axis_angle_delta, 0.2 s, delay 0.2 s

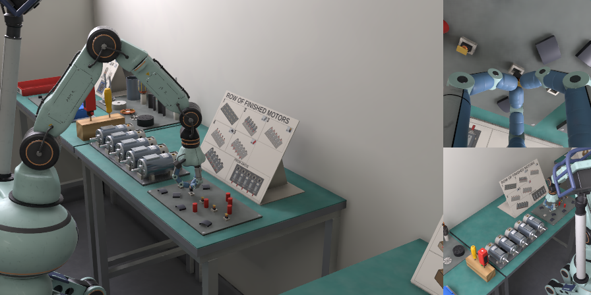R 396 -174 835, 0 0 -100, -2 100 0, 5, tips 0 -8 132, 11 7 134, -9 4 133. Base. Camera -571 -1835 1722, 51 78 -36, 84 -55 0

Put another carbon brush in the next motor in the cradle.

position: 0.7 6.7 3.8; rotation: 0.21 0.85 0.49 0.1; gripper: 0.0; thumb: 0.0 0.2 -0.1; index: -0.5 -0.3 -0.3; middle: 0.3 -0.1 -0.2
base: 0.0 0.0 0.0
